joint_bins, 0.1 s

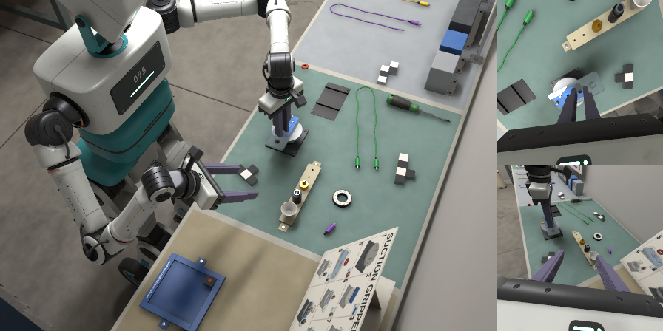R joints 37 24 -14 120 -114 94 -12, 487 -76 177, 37 68 -63, 88 -48 0, 80. L joints 87 42 -83 103 -91 96 43, 459 185 84, 1 0 -100, -29 -96 0, 16. Torso joints 357. Base. Camera 906 -639 1243, -33 47 -82, 86 50 -6

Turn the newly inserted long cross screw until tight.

128 128 128 128 128 128 128 159 127 127 129 127 128 129 171 31 128 128 128 128
